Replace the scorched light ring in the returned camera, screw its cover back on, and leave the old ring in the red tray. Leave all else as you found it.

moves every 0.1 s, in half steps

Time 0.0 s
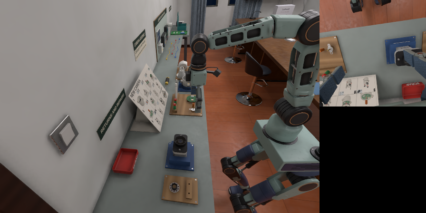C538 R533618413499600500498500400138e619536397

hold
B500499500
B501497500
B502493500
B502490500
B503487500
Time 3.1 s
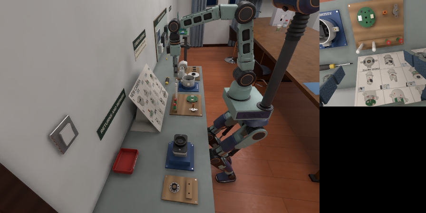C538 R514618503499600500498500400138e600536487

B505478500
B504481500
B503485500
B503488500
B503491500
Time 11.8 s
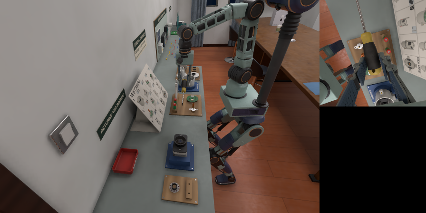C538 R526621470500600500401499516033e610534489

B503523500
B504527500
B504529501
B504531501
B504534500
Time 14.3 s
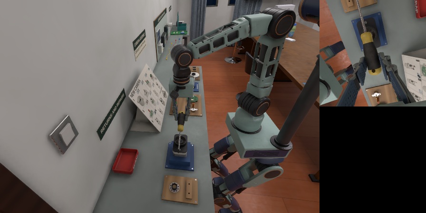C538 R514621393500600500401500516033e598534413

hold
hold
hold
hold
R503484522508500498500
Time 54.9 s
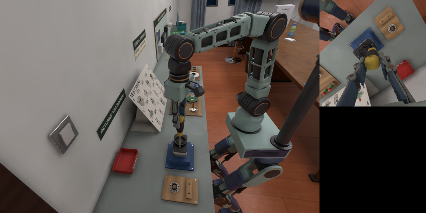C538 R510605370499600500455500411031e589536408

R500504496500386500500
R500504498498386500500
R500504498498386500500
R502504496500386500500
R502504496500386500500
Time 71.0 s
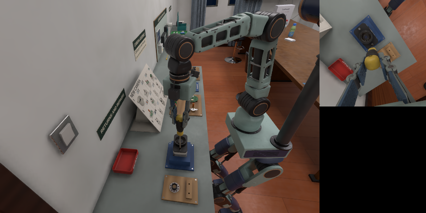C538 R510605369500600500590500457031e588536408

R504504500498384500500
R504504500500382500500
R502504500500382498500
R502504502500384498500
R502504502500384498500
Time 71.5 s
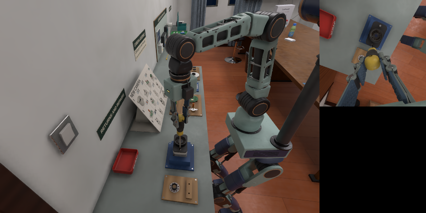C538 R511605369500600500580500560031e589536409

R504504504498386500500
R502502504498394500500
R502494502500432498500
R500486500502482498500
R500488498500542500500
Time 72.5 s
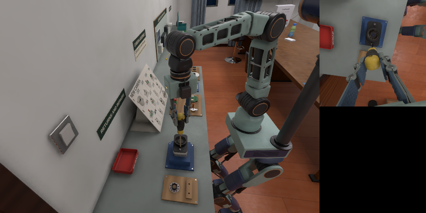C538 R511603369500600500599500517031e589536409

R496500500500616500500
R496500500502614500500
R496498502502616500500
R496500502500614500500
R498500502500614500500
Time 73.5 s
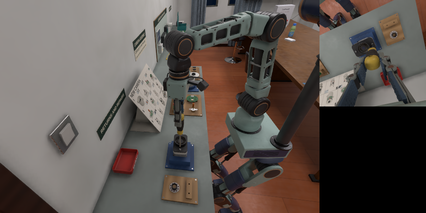C538 R510603369499600500461500408031e589536408

R502500504500616500500
R502500502500612500500
R502500502500614500500
R502500502502616500500
R504504502502616500500
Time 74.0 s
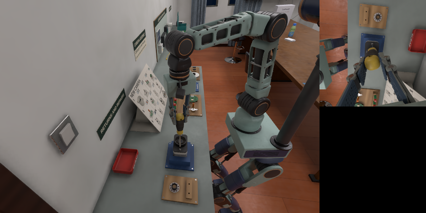C538 R510603370500600500400500490031e589536408

R504508500500608500500
R502510500500566500500
R500510500500524500500
R500508500
R500504500
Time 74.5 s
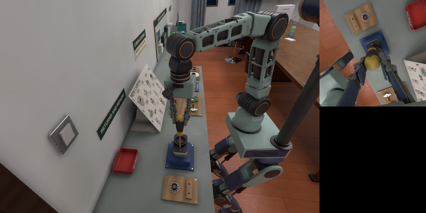C538 R511605370499600500405499530031e590535408

hold
hold
R498504500500452500500
R498504500500404500500
R496504500500384500500
R496504498500384500500
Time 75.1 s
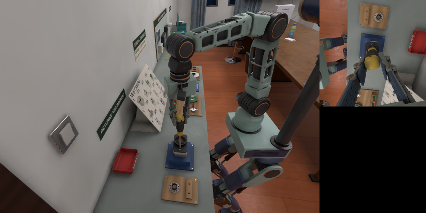C538 R510605370499600500406499466031e590535408

R496504498500382500500
R498504498498382500500
R498504498498384500500
R500504496500384500500
R500504494500384500500
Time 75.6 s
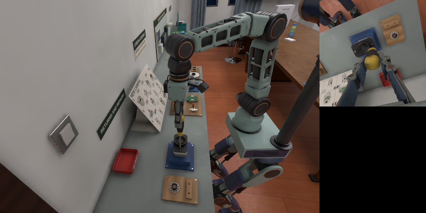C538 R510605369499600500485500401031e589536408

R500504496500384500500
R502504498498382498500
R502504498498384498500
R504504498500382500500
R504504496500382500500
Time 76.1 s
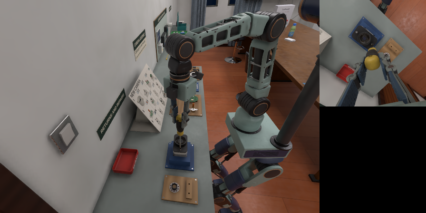C538 R510605369499600500580500440031e589536408

R504504498500382498500
R504504500500384498500
R504504502498384498500
R504504502498384498500
R504504502500384500500
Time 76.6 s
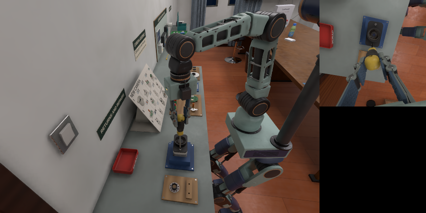C538 R511605369500600500592500540031e589536409

R504504502500382500500
R502504504500382500500
R500502504500390498500
R500494502500432498500
R500486500500482500500
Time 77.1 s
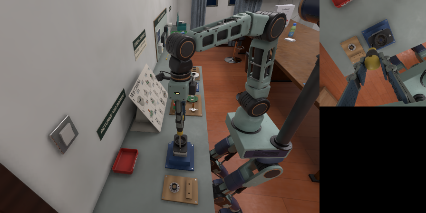C538 R511604369500600500532500595031e589536409

R502486498502542500500
R500494498502590500500
R498500496500610500500
R498500498500612500500
R498500498500614500500
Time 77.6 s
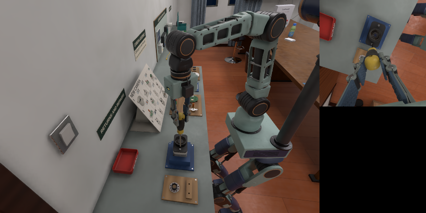C538 R511603369500600500593500537031e589536409

R496500498500614500500
R496500498502614500500
R498498500502614500500
R498500502500614500500
R498500502500614500500
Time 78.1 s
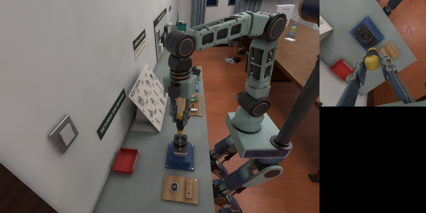C538 R510603369500600500578500437031e589536409

R496500502500616500500
R496500502500616500500
R498500502500614500500
R500500502500614500500
R500498504502616500500
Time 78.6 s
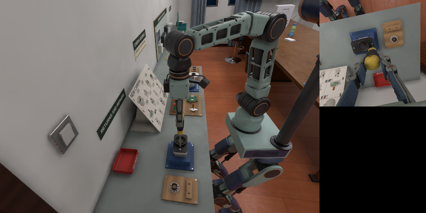C538 R510603369499600500481500402031e589536408

R500498504500614498500
R500500504500614500500
R502500504502614500500
R504500502502614500500
R502500502500614500500
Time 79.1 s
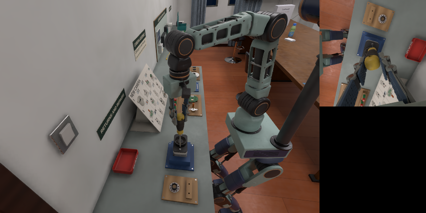C538 R510603370500600500405500469031e589536408

R502504502500612500500
R504508500500606500500
R504510500500568500500
R502510500500524500500
hold
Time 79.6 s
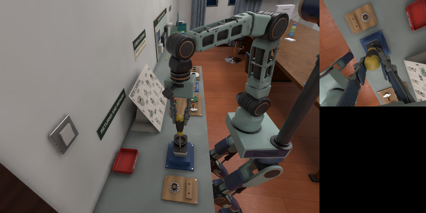C538 R511605370499600500405499530031e590535408

hold
R498504500500452500500
R496504500500404500500
R496504498500386500500
R496504498500384500500
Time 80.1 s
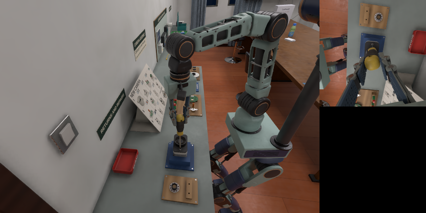C538 R510605370499600500406499466031e590535408

R496504498500384500500
R496504498498384498500
R498504496498382498500
R500504496500384500500
R502504496500382500500
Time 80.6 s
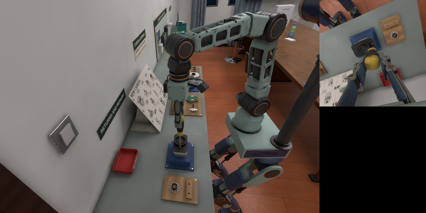C538 R510605369499600500485500401031e589536408

R500504496498382500500
R500504496498384498500
R502504496500382500500
R504504498500384500500
R504504498498382500500
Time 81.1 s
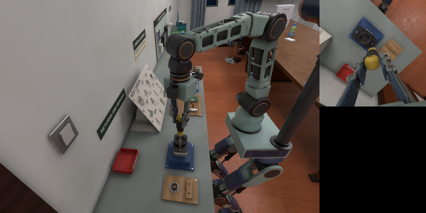C538 R510605368499600500580500440031e589536408

R502504500498384498500
R502504500500384498500
R504504500500384500500
R504504500500384500500
R504504502500386500500
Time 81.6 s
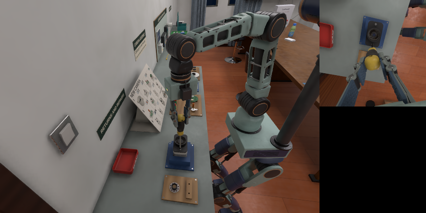C538 R511605369500600500591500541031e589536409

R502504502500386498500
R502504504498384498500
R502504504498392500500
R502504502500430500500
hold
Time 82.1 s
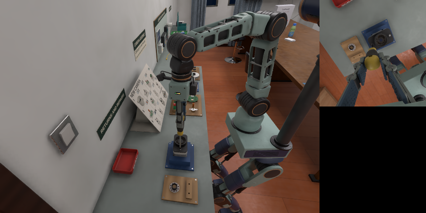C538 R512605369500600500531500595031e590535409

hold
hold
R500490500
R500478500500504498500
R500480496496532498500
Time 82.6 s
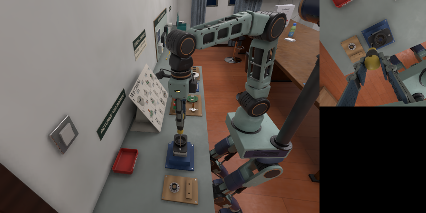C538 R511602369501600500535500594031e589536409

R500494492490564498500
R500500488488586496500
R500500488488596494500
R494498488488596492500
R486498490488596490500
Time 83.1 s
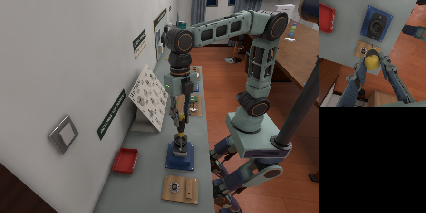C538 R511602366501599488593504537031e591535410

R478500493488598488500
R474500493487596484500
R470500493487594482500
R466500495487596482500
R466502495487594480500
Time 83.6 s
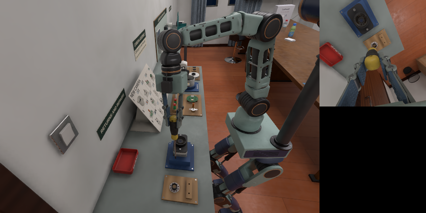C538 R503602364500597475586488451031e587536410

R466506495487596478500e486504494
R464516497487596472500
R466524497487592470500
R466534501489590464500
R470538499487586460500
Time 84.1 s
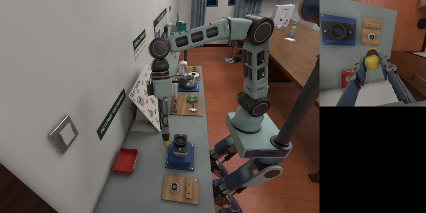C538 R494608364501593463512464408031e580538409

R468542499487586460500
R468546501487588458500
R470546501485586457500
R468548499485588457500
R468546499487586458500
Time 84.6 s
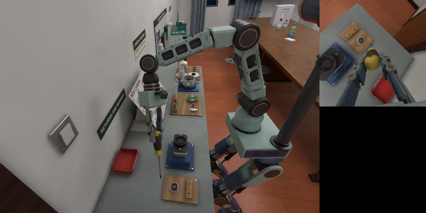C538 R485621363502586450429466439031e570541409

R468546499487588456500
R468546501485588455500
R468546501485586457500
R474552501489570466500
R484558501493550476500
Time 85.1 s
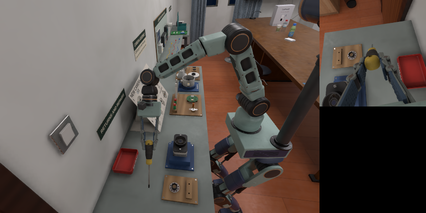C538 R477635363492581441400496508031e564544408

R492560510496526488500
R499562522498510496500
R505560536498502500500
R509556544498500500500
R509562544498500500500
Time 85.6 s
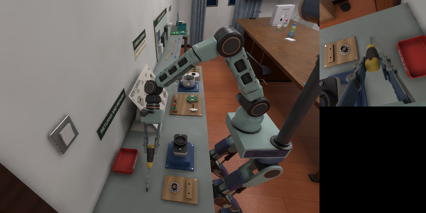C538 R477651372490579439401500516032e558547410

R507564538
R507566532500500500500
R505560524500500500500
R501550516
R502542510500500500500e476518501
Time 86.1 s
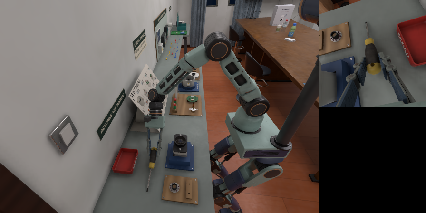C538 R479666378490577437401500516032e551552415

R502540508e478516499
R502536506500500502518e482514501
R500522504
hold
R500500500
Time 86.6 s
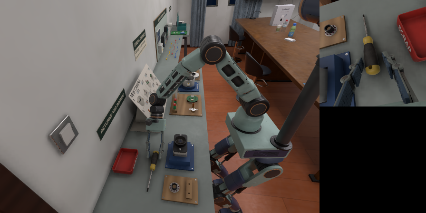C538 R479672380489577437401499516050e547555415

hold
hold
hold
R500474500
R502448500502500498470
R514430504512500498500
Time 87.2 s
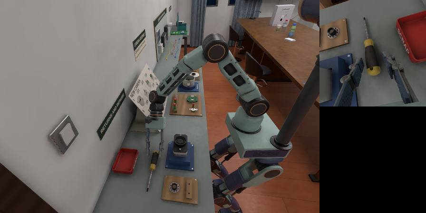C538 R479667380490577437401500516049e550553414

R524424509522500497500
R532412511528500495500
R536410511532500493500
R542416513534498493500
R549426518536498493500
